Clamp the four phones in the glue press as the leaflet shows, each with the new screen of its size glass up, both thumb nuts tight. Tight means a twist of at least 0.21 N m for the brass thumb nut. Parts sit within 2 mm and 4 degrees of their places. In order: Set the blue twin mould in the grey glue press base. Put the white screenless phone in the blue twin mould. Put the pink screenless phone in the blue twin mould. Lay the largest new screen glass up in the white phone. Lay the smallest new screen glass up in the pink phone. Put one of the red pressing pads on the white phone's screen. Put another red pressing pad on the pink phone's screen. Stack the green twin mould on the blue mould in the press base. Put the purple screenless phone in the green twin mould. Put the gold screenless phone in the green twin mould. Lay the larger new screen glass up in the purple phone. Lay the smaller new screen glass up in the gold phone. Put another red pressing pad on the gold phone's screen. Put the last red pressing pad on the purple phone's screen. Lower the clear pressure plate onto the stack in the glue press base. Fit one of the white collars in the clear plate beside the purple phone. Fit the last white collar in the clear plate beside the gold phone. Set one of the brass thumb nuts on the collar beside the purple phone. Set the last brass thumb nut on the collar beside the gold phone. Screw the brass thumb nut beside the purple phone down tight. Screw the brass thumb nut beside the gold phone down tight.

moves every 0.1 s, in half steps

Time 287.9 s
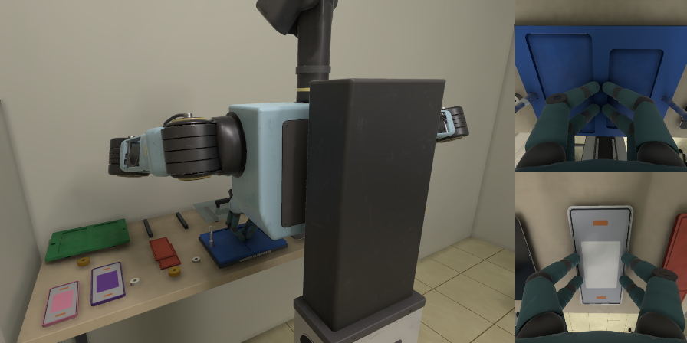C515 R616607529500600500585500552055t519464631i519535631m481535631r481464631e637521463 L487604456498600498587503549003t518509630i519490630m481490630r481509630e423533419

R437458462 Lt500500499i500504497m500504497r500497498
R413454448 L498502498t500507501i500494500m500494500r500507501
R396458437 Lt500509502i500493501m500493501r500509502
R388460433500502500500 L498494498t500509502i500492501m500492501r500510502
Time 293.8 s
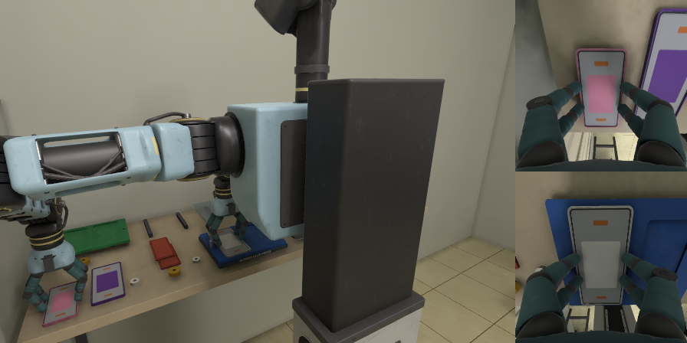C515 R476603449501600500587499550055t519464631i519535631m481535631r481464631e544540484 L387607390500600500586500550050t518532631i519467631m481467631r481533631e420519330

Lt500495500i500505500m500505500r500495500
L502500498t500495500i500505500m500505500r500494500
Lt500498500i500505500m500506500r500494500
Lt500499500i500502500m500501500r500498500
Lt500496499i500506499m500506499r500494499
Lt500492498i500511497m500511497r500488497
Lt500489497i500515496m500515496r500484496
R502500500i500485498r500515498 L504500500
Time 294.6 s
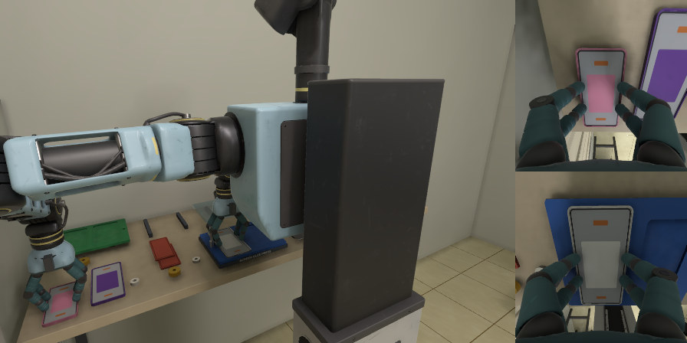C515 R477603449500600500587500550055t519464631i519535631m481535631r481464631e544540484 L387607390500600500586500550043t518529631i519470631m481470631r481529632e420519330

Rt500506500i500490499m500490499r500510499 L514486508
Rt500500501i500499500m500499500r500502500 L529472521
Rt500496500i500505500m500505500r500496500 L555456541t500490498
R504498500t500495500i500506500m500506500r500495500 L576452560e494506504
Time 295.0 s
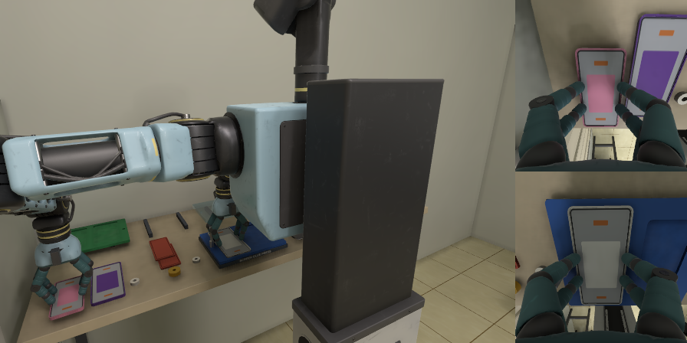C515 R476603449500600500587500550055t519464631i519536631m481536631r481464631e545540484 L391604393500600500586500550043t518529631i519470631m481470631r481529631e421518329

R502494498t500494500m500506500r500494500 L590454572
R504486500m500505500r500497500 L598456577
R510460504t500499500i500501500m500502500 L600458577
R524436513t500499500i500501500r500499500 L602460577
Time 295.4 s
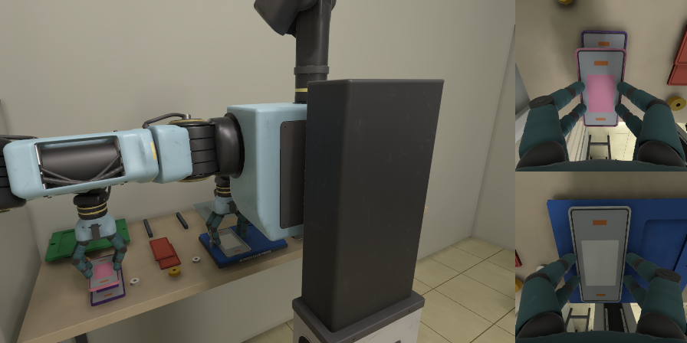C515 R477601450500600500587500550066t519459631i519541631m481541631r481460631e545540485 L407596406499600500586501550043t518529631i519470631m481470631r481529631e417519333

R551422527 L604460575
R579424542 L606460575
R603440557500498498500 L606458573
R614458565 L606458573
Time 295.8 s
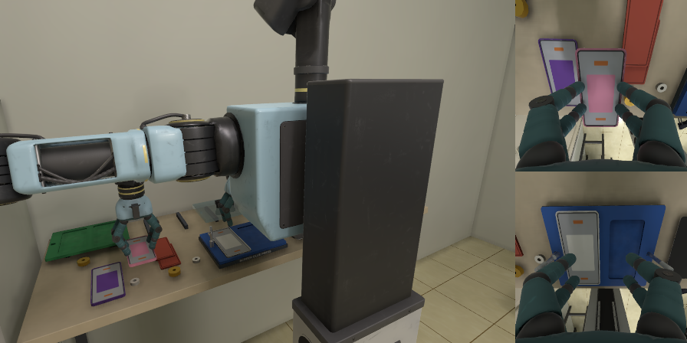C515 R488588456499600500587501550067t519458631i519541631m481542631r481459631e557534492 L425589419499600500586501550043t518529631i519470631m481470631r481529631e410521346

R620478569500498498500 L606460571
R622492569500498498500 L608460569
R622504569 L608460567e477490631
R622514567 L610462565500502498500
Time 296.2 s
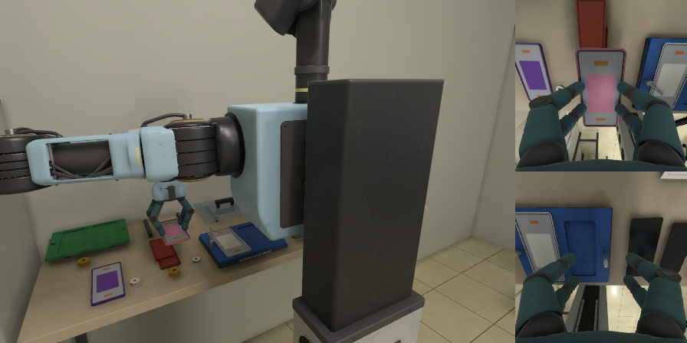C515 R506585467499600500586501551067t519458631i519541631m481542631r481459631e581531495 L441583430500600500586501550043t518529631i519470631m481470631r481529631e405522366

R622524567500498498500 L610468565
R622530567 L612476563
R622532567500498498500 L614488563
R620532567 L616498563
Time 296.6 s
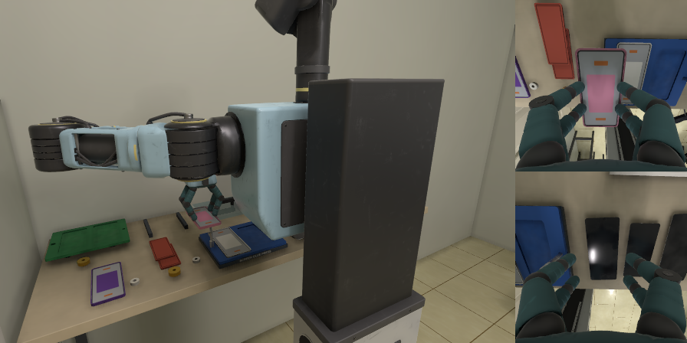C515 R529590480499600500586501552067t519458631i519541631m481542631r481459631e606530490 L462578443500600499587501550043t518529631i519470631m481470631r481529631e406520392

R620532565500498498500 L616512561e556508636
R618532567 L615524559e565512624
R616532567502498498500 L611536555e573516612
R612530563502498498500 L605542551
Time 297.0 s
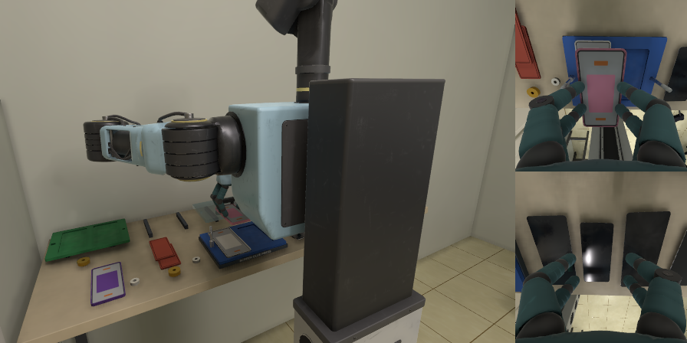C515 R550596492499600499585501553067t519458631i519541631m481542631r481459631e624527478 L483581454500600499587501550043t518529631i519470631m481470631r481529631e418522415

R597526553 L589540542504502498500
R577520542 L567532534
R545512523 L540520519
hold
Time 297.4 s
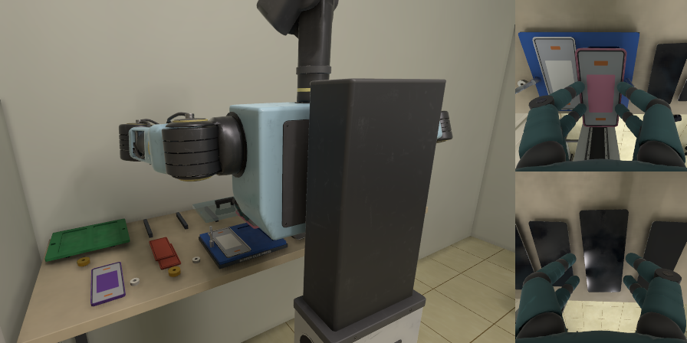C515 R565600500499600499585501553067t519458631i519541631m481542631r481459631e632524470 L496587460500600499587501549043t518529631i519470631m481470631r481529631e428525426

R504500500
L498500498500500500500
L498500498500500500500
hold
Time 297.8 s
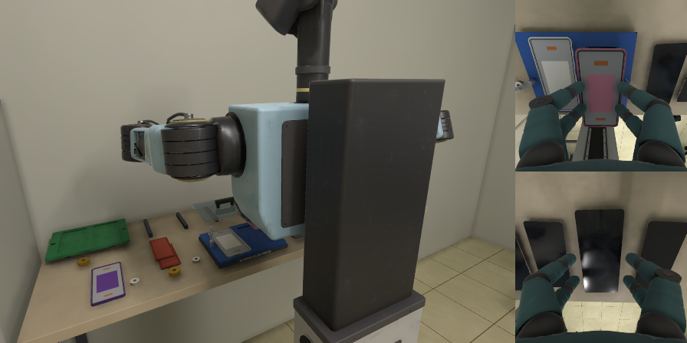C515 R565600501500600500585500553067t519458631i519541631m481542631r481459631e632524470 L496588460500600500587500549043t518529631i519470631m481470631r481529631e429525426

hold
hold
R496496496 L496498498
R494496496 L494500498
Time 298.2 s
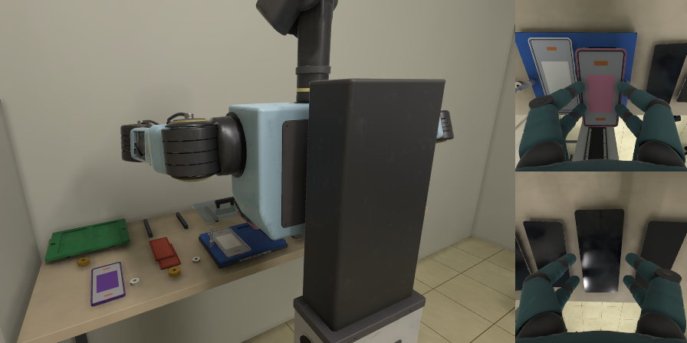C515 R565600501500600500585500553067t519458631i519541631m481542631r481459631e632524470 L496588460500600500587500549043t518529631i519470631m481470631r481529631e428525426

hold
hold
hold
L500514498500500502500
L500532500
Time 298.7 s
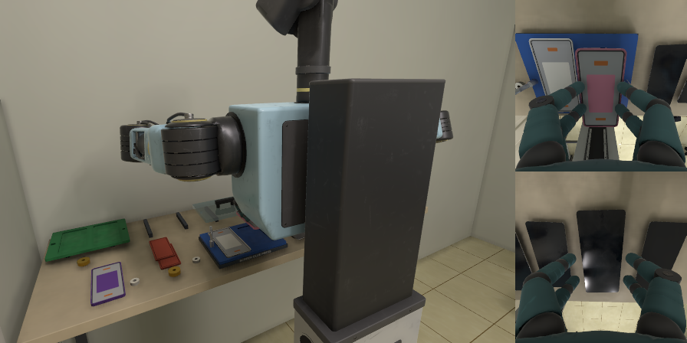C515 R565600501500600500585500553067t519458631i519541631m481542631r481459631e632524470 L496589461500600500587500549043t518529631i519470631m481470631r481529631e428526426

L500550500500500504500
L500556498500500504500
L500552498500500504500
L500544496500500504500
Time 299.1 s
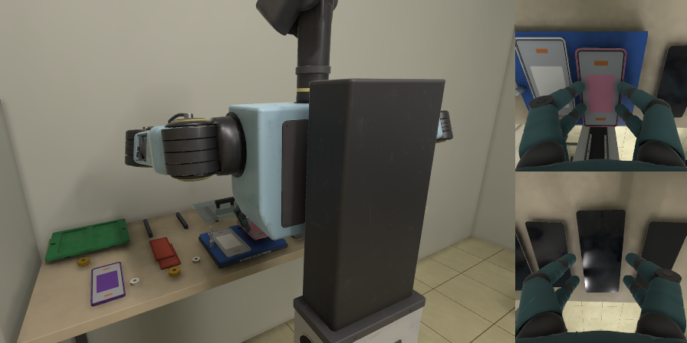C515 R565600501500600500585500553067t519458631i519541631m481542631r481459631e632524470 L496597461498600499587502549043t518529631i519470631m481470631r481529631e430530427

L500528496
L500514496
L500504494
R500502496 L502500494
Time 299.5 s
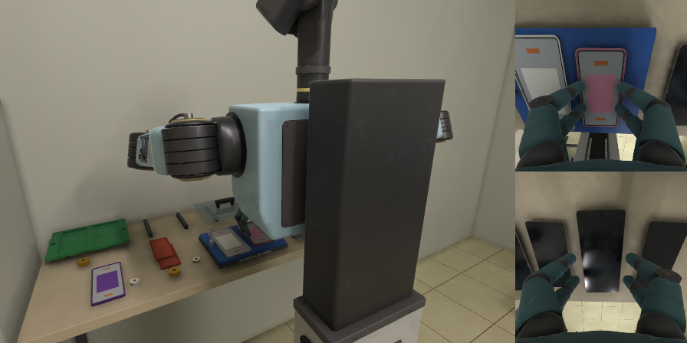C515 R565600501500600500585500553067t519458631i519541631m481542631r481459631e632524470 L496602461496600499587504549043t518529631i519470631m481470631r481529631e431531427

R500514496500498500500 L502500494500500498500
R502530498 L502502498
R502538498 L502502500
R500536498t500504500i500495500m500495500r500505500 L504502502500500498500
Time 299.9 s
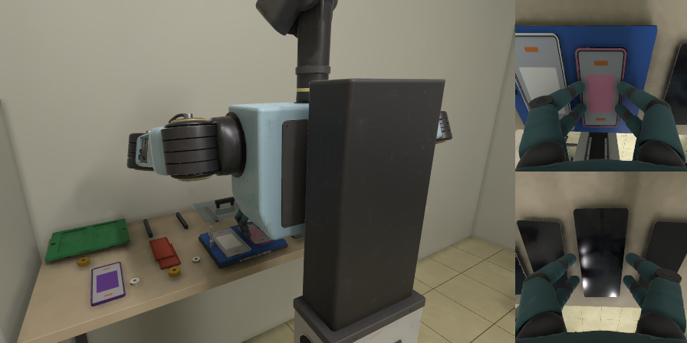C515 R565604500500600499584500554067t519458631i519541631m481542631r481459631e631525471 L496602460497600499587504549043t519529631i519470631m481470631r481529631e431532427

R500524498 L502502500502500496500
Rt500504500i500495500r500505500 L500502498504500494500
Rt500505500i500495500m500495500r500505500 L496502498
Ri500495500r500505500 L496502498
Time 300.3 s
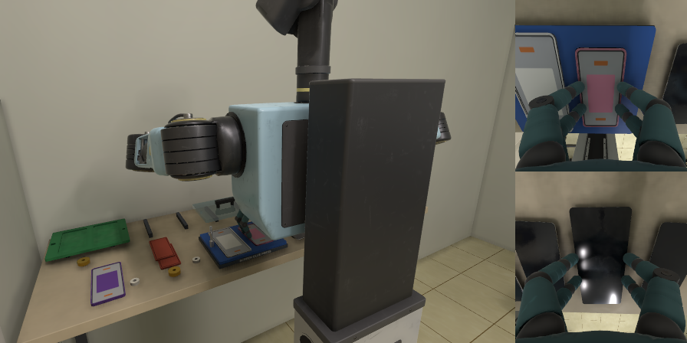C515 R565607500500600500584500554059t519462631i519538631m481538631r481463631e631526471 L497603461499600500587501549043t519529631i519470631m481470631r481529631e430532426

Rt500505500i500495500r500505500
R500500498t500505500i500495500m500495500r500505500
Rt500505500i500495500m500495500r500505500 L498502498500500500500
Rt500505500i500495500m500495500r500505500
